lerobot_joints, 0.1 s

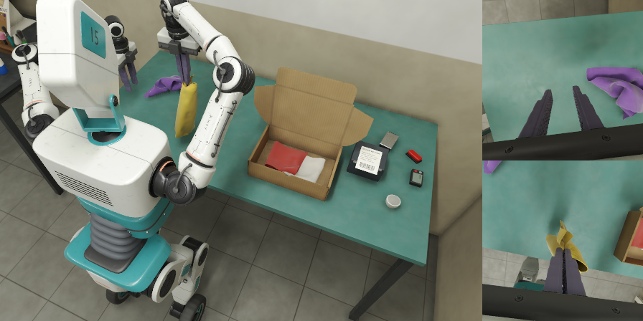R joints 138 12 -104 75 -45 100 -123, 412 -37 315, 0 0 -100, 8 -100 0, 3. L joints 109 51 -99 90 102 -96 -47, 494 296 128, 0 0 -100, 100 7 0, 39. Torso joints 258. Base. Camera -360 -579 1018, 58 25 -77, 40 -91 1
{"right_j1.pos": 137.5, "right_j2.pos": 12.3, "right_j3.pos": -103.5, "right_j4.pos": 75.2, "right_j5.pos": -44.6, "right_j6.pos": 100.3, "right_j7.pos": -122.9, "right_grip.pos": 2, "left_j1.pos": 109.5, "left_j2.pos": 50.6, "left_j3.pos": -99.0, "left_j4.pos": 90.0, "left_j5.pos": 102.3, "left_j6.pos": -96.2, "left_j7.pos": -46.6, "left_grip.pos": 30, "t1.pos": 257.8, "forward.pos": 0.0, "left.pos": 0.0, "turn_left.pos": 0.0}

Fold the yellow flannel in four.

{"right_j1.pos": 137.5, "right_j2.pos": 8.4, "right_j3.pos": -103.8, "right_j4.pos": 73.1, "right_j5.pos": -43.4, "right_j6.pos": 98.8, "right_j7.pos": -121.8, "right_grip.pos": 0, "left_j1.pos": 109.5, "left_j2.pos": 50.6, "left_j3.pos": -98.9, "left_j4.pos": 90.0, "left_j5.pos": 102.3, "left_j6.pos": -96.3, "left_j7.pos": -46.7, "left_grip.pos": 30, "t1.pos": 257.3, "forward.pos": -0.1, "left.pos": 0.0, "turn_left.pos": 0.0}
